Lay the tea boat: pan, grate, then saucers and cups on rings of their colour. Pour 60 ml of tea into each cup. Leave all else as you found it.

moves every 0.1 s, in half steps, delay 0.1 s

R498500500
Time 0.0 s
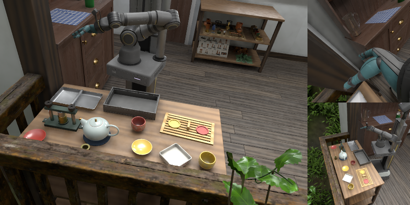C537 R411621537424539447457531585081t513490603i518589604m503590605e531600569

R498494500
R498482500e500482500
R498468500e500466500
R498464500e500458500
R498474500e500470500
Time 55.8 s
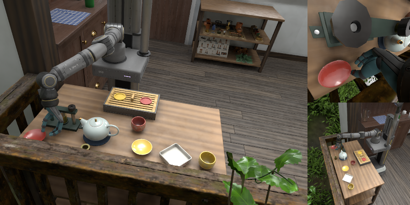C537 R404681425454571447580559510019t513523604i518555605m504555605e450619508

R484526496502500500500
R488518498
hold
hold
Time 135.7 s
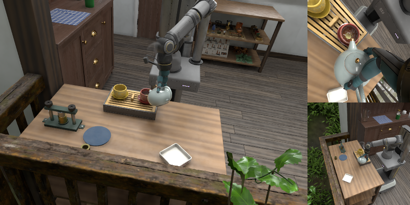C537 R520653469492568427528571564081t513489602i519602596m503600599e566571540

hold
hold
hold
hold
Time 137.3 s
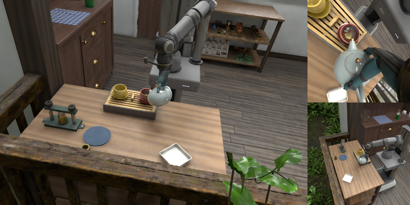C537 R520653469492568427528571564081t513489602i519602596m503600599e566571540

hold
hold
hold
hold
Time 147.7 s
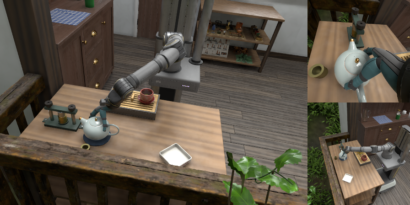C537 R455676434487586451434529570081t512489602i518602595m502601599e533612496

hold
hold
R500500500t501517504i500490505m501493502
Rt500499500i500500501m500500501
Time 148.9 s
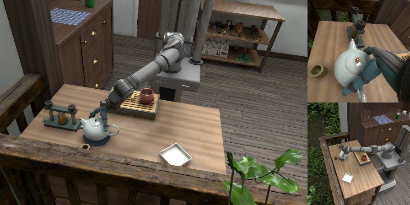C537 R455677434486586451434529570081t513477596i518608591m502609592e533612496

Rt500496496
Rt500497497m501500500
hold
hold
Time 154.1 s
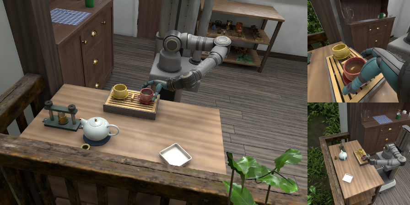C537 R506668488431564466456500590081t513481599i518598599m504598601e599620540

hold
hold
R498500500
hold
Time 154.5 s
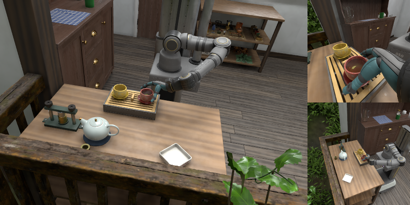C537 R505669488431564466456500590081t513481599i518598599m504598601e599620539

Rt500503502i500495503m500498502
Rt500506503i500493504m500495503
Ri500492504m500495503
Rt500505502i500492503m500494503
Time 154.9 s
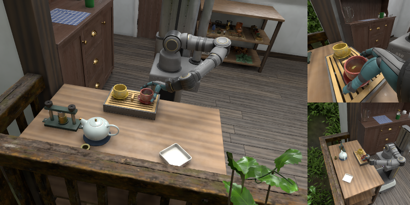C537 R505669488431564466456500590081t513483600i517594602m504596602e599620539

Rt500504502i500494502m500495502
Rm500495501
Rt500503502i500496501m500495501
Rt500504501i500493500m500494500
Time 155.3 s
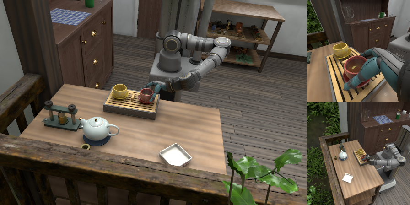C537 R505669488431564466456500590081t512489603i517586605m504589605e599620539

Rt500504501m500495500
Rt500506501i500496500m500495500
Ri500495500m500495500
Ri500494500m500495500
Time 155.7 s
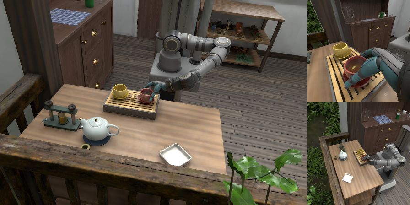C537 R505669488431564466456500590076t512493604i517579605m504583605e599620539

Rt500497500i501500500m500495500
Ri500501500m500495500
Rm500495500
Rm500495500
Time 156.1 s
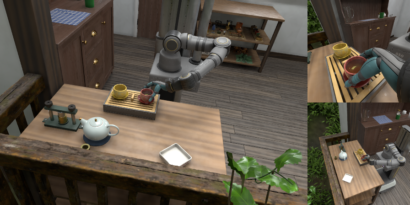C537 R505669488431564466456500590072t512493604i518578605m504576605e599620539

Rt500503501i500498500m499500500
Rt501509502i500494501m500499500
Rt501516503i500490501m500497500
Rt501518502i500489500m500495499
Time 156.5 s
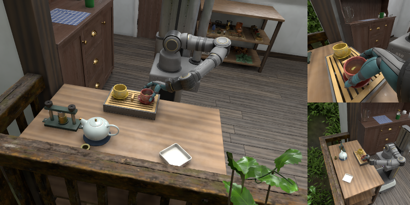C537 R505669488431564466456500590068t512494605i518576605m503574605e599620539

Rt500515502m500494500
Rt500514501i500490499m500493499
hold
Rt500513501i499490500
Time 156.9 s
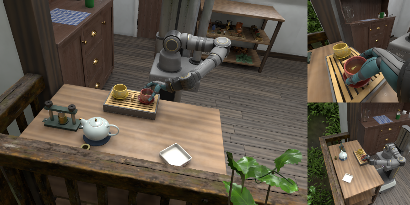C537 R505669488431564466456500590062t513499606i518574606m503574605e599620539

hold
hold
hold
hold
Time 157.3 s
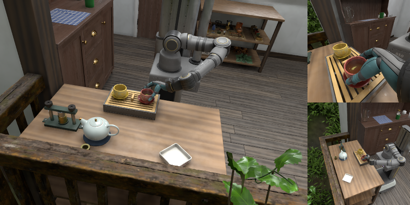C537 R505669488431564466456500590062t513499605i518574606m503573605e599620539

hold
hold
hold
hold
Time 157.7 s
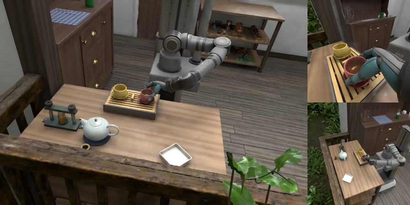C537 R505669488431564466456500590062t513499605i518573606m503573605e599620539

hold
hold
hold
hold
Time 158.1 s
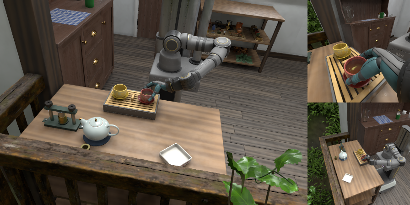C537 R505669488431564466456500590062t513499605i518573606m503573605e599620539

hold
hold
hold
R498498498
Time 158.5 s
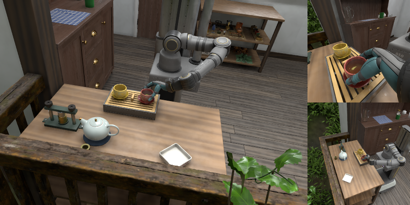C537 R505669488431564466456500590062t513499605i518573606m503573605e599620539

R498496498
R498490500
R498484500
R498476500
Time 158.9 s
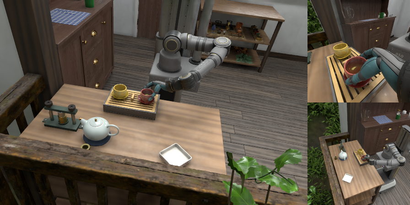C537 R505668488431564466456500590062t512499605i518573606m503573605e599620539

R498472500
R498464500
R498462502
R498462500
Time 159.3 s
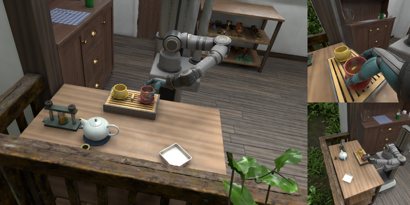C537 R505664488431564466456500590062t512499605i518573606m503573605e599618540

R498466500
R498472500
R498478500
R498484500
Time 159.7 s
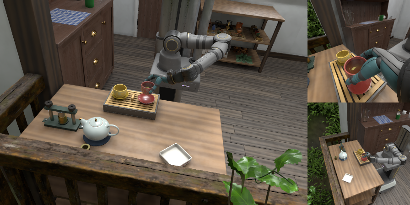C537 R505657488431565466456500590062t512499605i518573606m503573605e599615541

R498490498
hold
R498498500
hold
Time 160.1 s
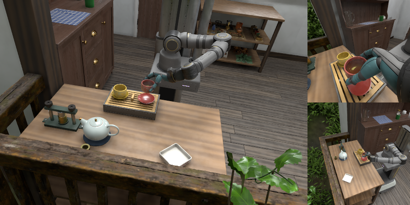C537 R505655488431564466456500590062t512499605i518573606m503573605e599615541

hold
hold
hold
hold
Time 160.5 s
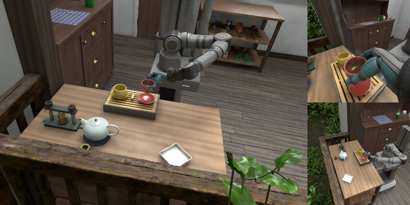C537 R505655488431564466456500590062t512499605i518573606m503573605e599615541

hold
R498496500
R498492500
R492488501
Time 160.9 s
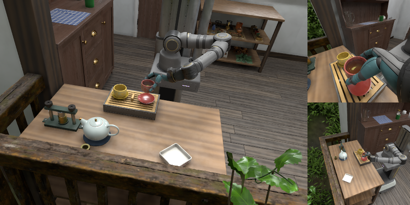C537 R505655488431564466456500590062t512499605i518573606m503573605e599615541

R486486502
R473490506
R464494509500500498500
R454498513
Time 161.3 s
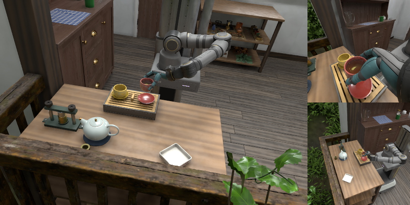C537 R503653488431564466456500590062t512499605i518573606m503573605e598614541

R447500515503500496500
R443500514
R441500516t499512501m501494500
R441500516502500498500
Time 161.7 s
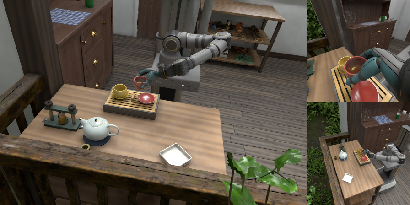C537 R494653491433566467456500590062t512499605i518573606m503573605e596611536

R443500516
R447500515503500496500
R452500513
R460500510501500496500t502513501
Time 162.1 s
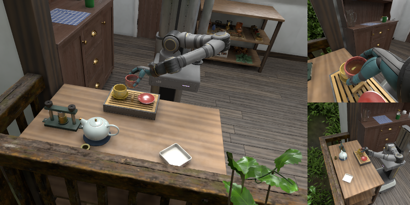C537 R484653494433567468456500590062t511499605i518573606m503573606e592609529

R466500509501500496500
R475500506503500496500
R481498505503500494500
R490498501503500492500
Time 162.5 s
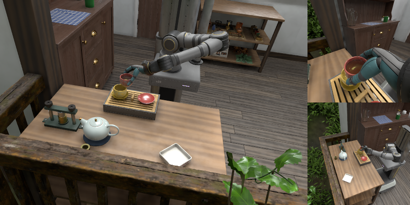C537 R478654496435569468456500590061t512499605i518573606m504573606e589607525

R496498501503500492500
R498500500505500493500
R498500500505500493500
R498500500503500492500
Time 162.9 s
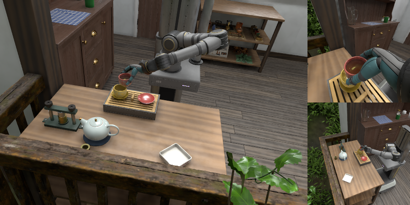C537 R477654496438573470456500590061t512499605i518573606m504573606e587604523

R498500500503500492500
R500500500503500492500
R500500500505500493500
R498498500505500493500
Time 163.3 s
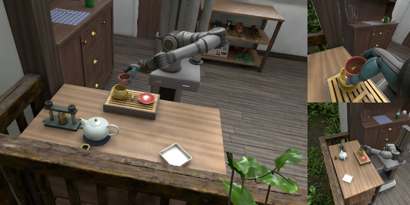C537 R477654496442576472456500590061t512499605i518573606m504573606e585602523

R498498500503500492500
R498500500503500492500
R500500500503500492500
R498500500503500494500
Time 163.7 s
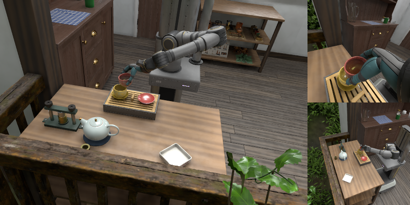C537 R477654496446580473456500590061t512499605i518573606m504573606e583600522

R498498500503500496500
hold
R500500500500500498500
Rt502512502
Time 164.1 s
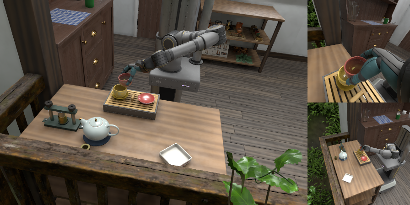C537 R477654496448581475456499590061t512499605i518573606m504573606e582599522

hold
hold
R498498500
hold
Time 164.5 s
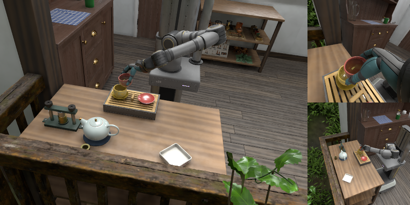C537 R477654496448582475456500590062t513498606i518573606m504573606e582598522

hold
R498498500500500498500
hold
R498498500503500496500
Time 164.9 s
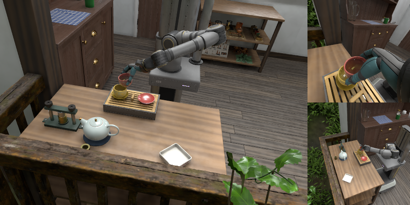C537 R477654496448582475456500590062t513498606i518573606m504573606e582598522

hold
R500500498503500496500
Rt499513501m500495499
R498500500501500496500
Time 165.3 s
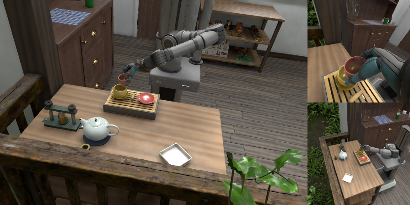C537 R477654496450583476456500590062t513498606i518573606m504573606e581597521

R498498500
R498498500503500496500
hold
R498498500503500496500
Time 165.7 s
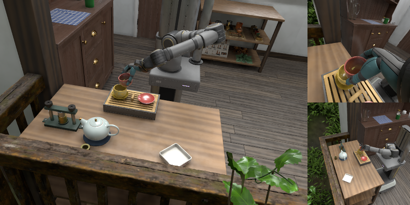C537 R477654496451584476456500590062t512499605i518573606m503573605e581597521

hold
R498498500501500496500
hold
R498498500503500496500
